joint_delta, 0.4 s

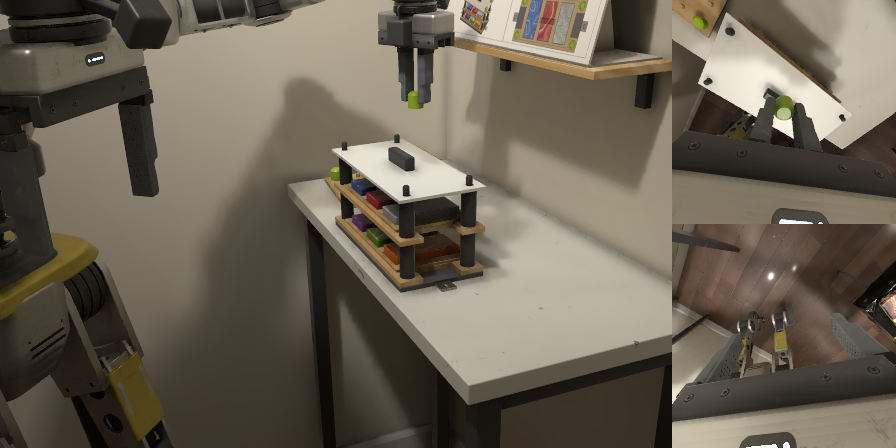R joints 114 56 -93 122 -69 97 -114, 348 -205 295, 0 0 -100, 0 -100 0, 110. L joints 87 78 -74 93 -90 103 -101, 406 454 244, -1 0 -100, 90 -44 -1, 23. Torso joints 452. Base. Camera 701 -591 465, -36 86 -37, 93 37 -5

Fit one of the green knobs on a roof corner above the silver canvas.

R500500500500500500500500 L494346457417477448508490 B500500500
